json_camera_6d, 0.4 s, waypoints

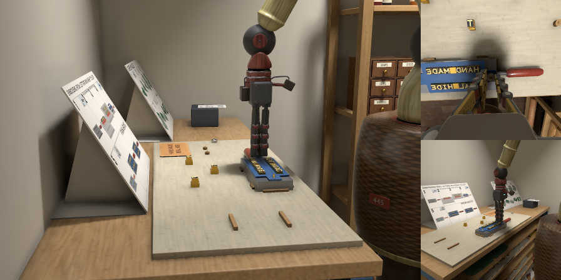R 125 21 1205, 1 97 23, -12 -22 97, 18. Base. Camera 1197, -1 -97 -22
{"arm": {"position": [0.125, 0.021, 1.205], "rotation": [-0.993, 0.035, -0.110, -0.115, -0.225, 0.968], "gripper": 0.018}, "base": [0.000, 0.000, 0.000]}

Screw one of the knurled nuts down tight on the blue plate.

{"arm": {"position": [0.125, 0.020, 1.206], "rotation": [-0.688, -0.157, 0.709, 0.726, -0.162, 0.668], "gripper": 0.008}, "base": [0.000, 0.000, 0.000]}
